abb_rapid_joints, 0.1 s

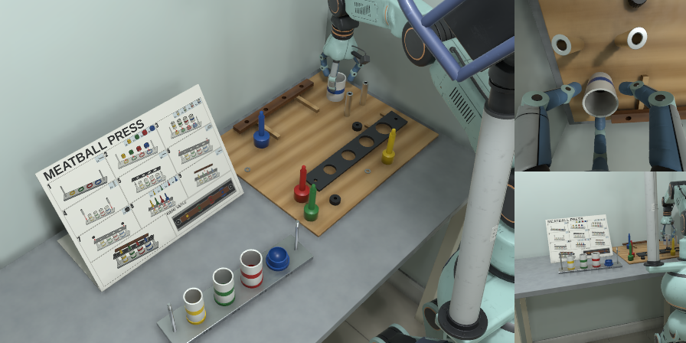R joints 7 54 48 1 69 -75, 650 -76 73, 0 0 -100, 37 93 0, 63, tips 0 -40 146, 34 20 146, -34 19 146. Torso joints 239. Base. Camera -393 835 1128, 59 -36 -73, -53 -85 0
MoveAbsJ [6.5,54.2,47.7,1.4,68.7,-75.0], vmax, fine, tool0;
g_MoveTo 63.2;
Set_thumb [0.0,-39.8,146.1];
Set_index [34.5,19.8,146.4];
Set_middle [-34.2,19.4,146.5];
Set_torso [238.5];
Set_base [0.0,0.0,0.0];

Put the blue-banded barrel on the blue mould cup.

MoveAbsJ [6.6,54.1,47.9,1.4,68.6,-75.0], vmax, fine, tool0;
g_MoveTo 61.7;
Set_thumb [0.0,-37.8,146.1];
Set_index [32.5,18.8,146.4];
Set_middle [-32.3,18.5,146.5];
